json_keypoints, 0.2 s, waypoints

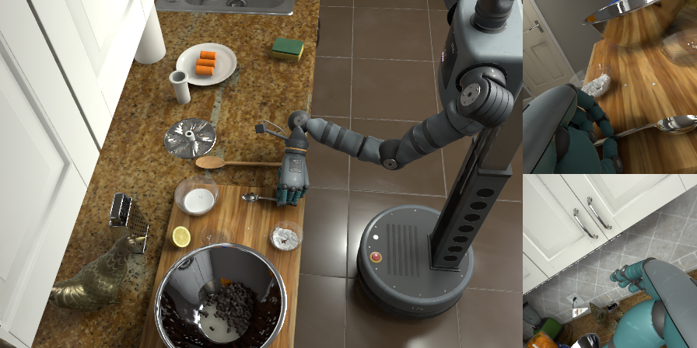R 315 -4 1488, 29 93 -23, 96 -27 13, 96, tips 15 -12 123, 21 106 124, 4 106 125, -13 107 122, -28 104 102. L 512 267 937, 25 33 -91, 21 -94 -28, 0, tips 17 -37 105, 19 -55 108, 7 -43 67, -12 -43 87, -21 -41 54. Camera 418 1030 2169, 10 -57 -82, -99 -11 -4
{"right": {"points": [280.4, -115.3, 1516.1, 259.5, 11.5, 1480.9, 370.4, -19.2, 1495.4], "thumb": [14.9, -12.0, 123.1], "index": [21.1, 105.6, 124.2], "middle": [3.9, 106.3, 125.3], "ring": [-12.5, 106.7, 121.6], "little": [-28.1, 104.3, 102.2]}, "left": {"points": [481.7, 227.1, 1045.7, 514.3, 257.5, 933.9, 510.0, 276.2, 939.5], "thumb": [17.4, -36.7, 104.8], "index": [19.1, -54.5, 108.1], "middle": [6.7, -43.4, 67.1], "ring": [-11.9, -42.6, 87.5], "little": [-21.0, -40.6, 53.9]}}

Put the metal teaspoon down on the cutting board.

{"right": {"points": [280.4, -115.3, 1516.1, 259.5, 11.6, 1480.8, 370.4, -19.2, 1495.5]}, "left": {"points": [481.7, 227.0, 1045.3, 514.4, 257.3, 933.4, 510.0, 276.6, 939.2], "thumb": [17.4, -33.7, 104.8], "index": [19.1, -56.0, 108.0], "middle": [6.7, -43.4, 67.6], "ring": [-11.9, -43.3, 87.6], "little": [-20.9, -40.6, 53.9]}}
